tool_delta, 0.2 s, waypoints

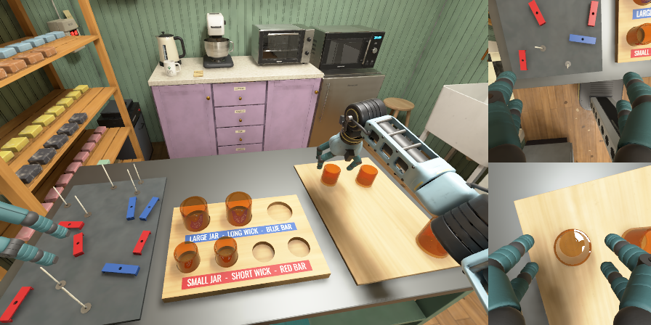R 290 445 563, 2 93 36, 100 0 -7, 76, tips 18 -46 131, 19 46 131, -19 46 131, -19 -46 131. L -330 282 169, -1 98 21, 100 0 4, 112, tips 19 66 131, 19 -66 131, -19 -66 131, -19 66 131. Base. Camera 548, 0 62 78, 100 0 0

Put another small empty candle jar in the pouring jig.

R503505503498501502499t500500500r500499500 L500500500 B500500500
